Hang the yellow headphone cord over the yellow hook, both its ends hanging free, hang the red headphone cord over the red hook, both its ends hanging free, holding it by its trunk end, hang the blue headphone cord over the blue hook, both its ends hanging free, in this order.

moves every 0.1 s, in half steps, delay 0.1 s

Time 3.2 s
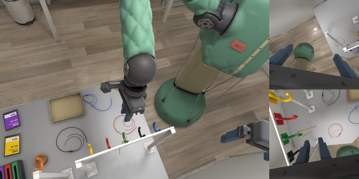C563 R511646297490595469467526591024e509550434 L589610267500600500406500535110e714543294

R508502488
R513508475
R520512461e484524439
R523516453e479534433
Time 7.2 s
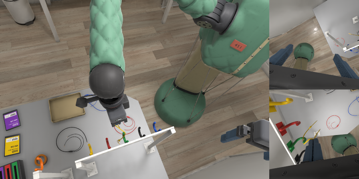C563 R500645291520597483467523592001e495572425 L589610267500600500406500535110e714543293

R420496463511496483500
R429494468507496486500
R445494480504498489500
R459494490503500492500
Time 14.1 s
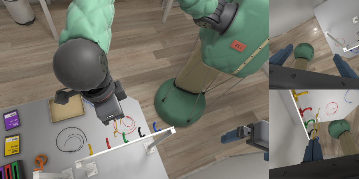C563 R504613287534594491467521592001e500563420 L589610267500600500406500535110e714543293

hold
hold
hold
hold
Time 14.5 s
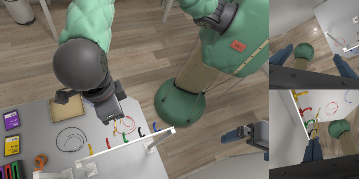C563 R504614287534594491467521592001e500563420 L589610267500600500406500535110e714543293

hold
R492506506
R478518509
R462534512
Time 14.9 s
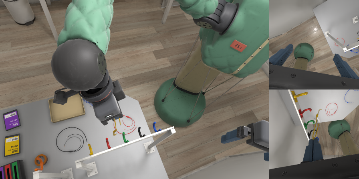C563 R502616288534594491467521592001e499565420 L589610267500600500406500535110e714543293

R454544509
R453550500
R459552490
R462556482
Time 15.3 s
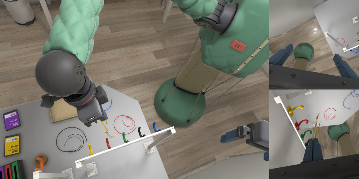C563 R492627288534594491467521592001e497570419 L589610267500600500406500535110e714543293

R462558480
R464556481
R466550483
R472540488
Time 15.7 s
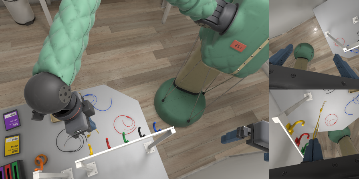C563 R483639283534594491467521592001e495575412 L589610267500600500406500535110e714543293

R482526491
R493510495
hold
R504496501
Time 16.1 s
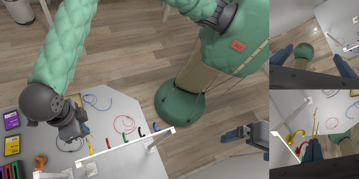C563 R480644282534594491467521592001e494577410 L589610267500600500406500535110e714543293

hold
hold
hold
hold
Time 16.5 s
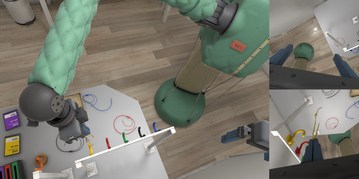C563 R480644282534594491467521592001e494577410 L589610267500600500406500535110e714543293

R502496501
hold
hold
hold
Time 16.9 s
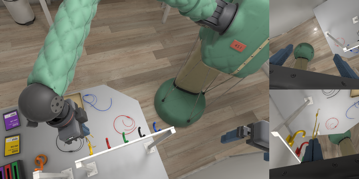C563 R480644282534594491467521592001e495577410 L589610267500600500406500535110e714543293

hold
hold
hold
hold
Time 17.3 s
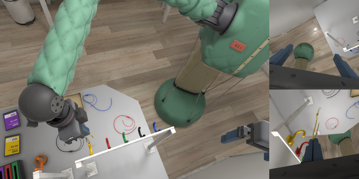C563 R480644282534594491467521592001e495577410 L589610267500600500406500535110e714543293

hold
hold
hold
hold
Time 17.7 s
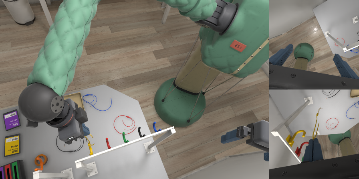C563 R480644282534594491467521592001e495577410 L589610267500600500406500535110e714543293

R509496486
R515498471
R522498457
R526500452499500504500
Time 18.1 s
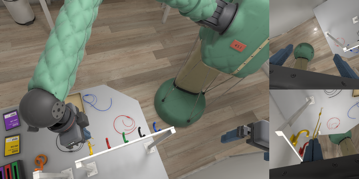C563 R482644276534594491467521592001e496576404 L589610267500600500406500535110e714543293

R529506466493502513500
R529508485486506521500
R525516501484508526500
R519524507484508526500
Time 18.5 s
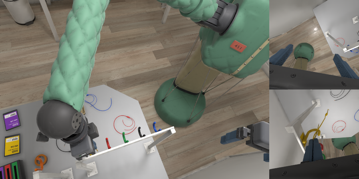C563 R487647271521596483467523592001e498572405 L589610267500600500406500535110e714543294

R513536505488506521500
R506544500492504516500
R503542497494502511500
R501532498495502509500
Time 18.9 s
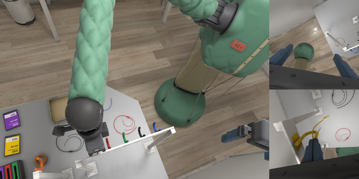C563 R489656271508597476467526591001e498571408 L589610267500600500406500535110e714543293

R501516503
hold
hold
hold
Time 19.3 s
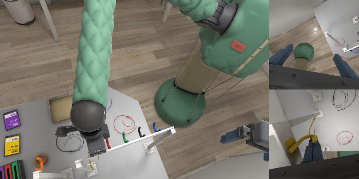C563 R488658271506597475467526591001e498571408 L589610267500600500406500535110e714543293

hold
hold
R504498499
R504496499
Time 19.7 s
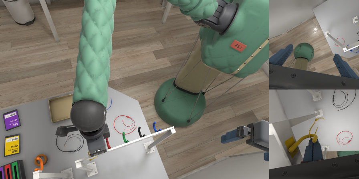C563 R488659271506597475467526591001e498571408 L589610267500600500406500535110e714543293

hold
R504496501
hold
hold
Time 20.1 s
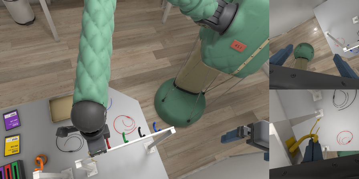C563 R489659271506597475467526591001e498571408 L589610267500600500406500535110e714543293

hold
hold
hold
hold
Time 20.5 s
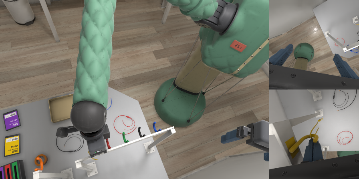C563 R489659270506597475467526591001e498571408 L589610267500600500406500535110e714543293

hold
hold
hold
hold
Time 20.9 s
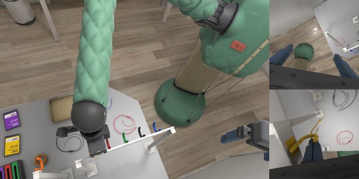C563 R489659271506597475467526591001e498571408 L589610267500600500406500535110e714543293

hold
hold
hold
hold
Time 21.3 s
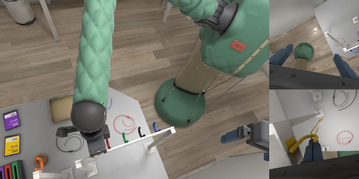C563 R489659271506597475467526591001e498571408 L589610267500600500406500535110e714543293

hold
hold
R503496503499500502519
hold
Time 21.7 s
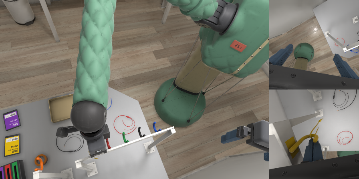C563 R489659271506597474467526591001e498571408 L589610267500600500406500535110e714543293

R504496501500500500500
hold
hold
hold
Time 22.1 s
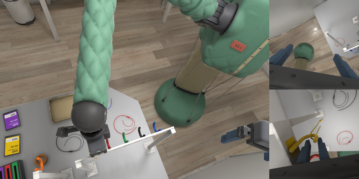C563 R489659271506597474467526591019e498571408 L589610267500600500406500535110e714543293

hold
hold
R502494505
hold
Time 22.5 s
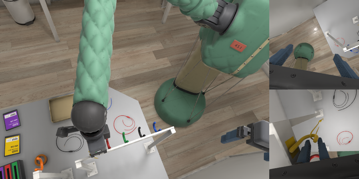C563 R489659271506597474467526591019e498571408 L589610267500600500406500535110e714543293

R503494503
hold
hold
hold
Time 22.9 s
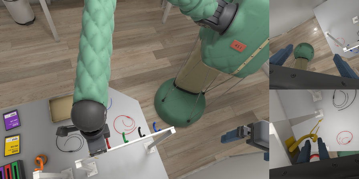C563 R489658271506597474467526591019e498571408 L589610267500600500406500535110e714543293

hold
R501478509
R498462518
R491454543
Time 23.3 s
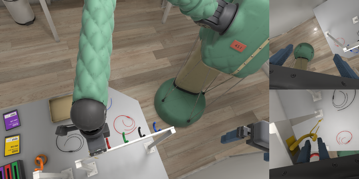C563 R488655272506596474467526591019e498570410 L589610267500600500406500535110e714543293

R486464569500500500494
R493494585502496501500
R513532588506492502500
R533562573507488505500
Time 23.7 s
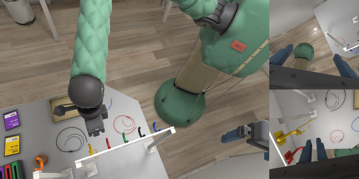C563 R487655289506597476464525590013e495572426 L589610267500600500406500535110e714543293

R548574562507486505500
R556582558509484503500
R558580559508484503500
R558578559508486503500
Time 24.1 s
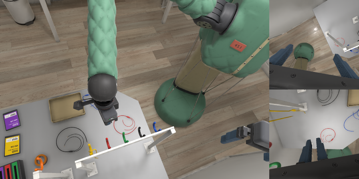C563 R497672301505598481454519587013e492576432 L589610266500600500406500535110e714543293

R555576560508486503500
R555578560507484505500
R554580557507484505500
R556582556508484503500
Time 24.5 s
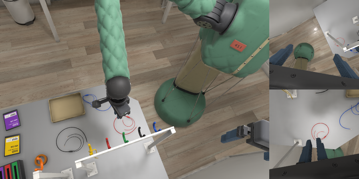C563 R509690314504599487444513582013e491580434 L589610267500600500406500535110e714543293

R555580549508486503500
R556584533509484503500
R560590515509482505500
R559590489507484505500
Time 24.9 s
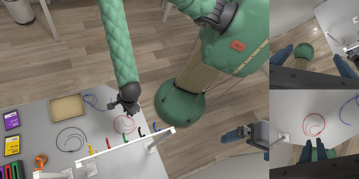C563 R520708320502600493434507575013e491581424 L589610267500600500406500535110e714543293

R555588471508484503500
R548580460508486503500
R545572457506486502500
R533548467503490503500
